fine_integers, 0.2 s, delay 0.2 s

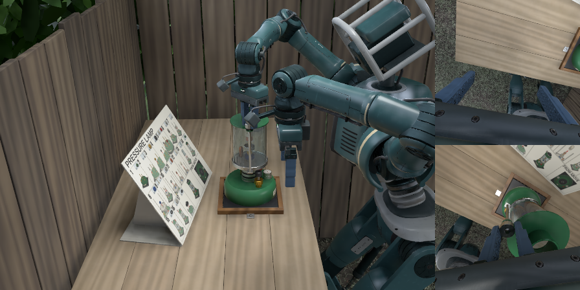R 394 -54 300, 0 0 -100, 66 -75 0, 25. L 314 273 332, 0 0 -100, 0 -100 0, 110. Base. Camera 413 1234 881, 5 -89 -45, -100 -4 -4
39388,-5388,30039,29371,11070,-74,2511,31368,27259,33205,-31412,4,-8,11000,0,0,0

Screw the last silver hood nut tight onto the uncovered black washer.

39520,-5227,30131,31281,-2903,65,2110,31426,27286,33165,-31418,5,4,11000,8,-5,-1
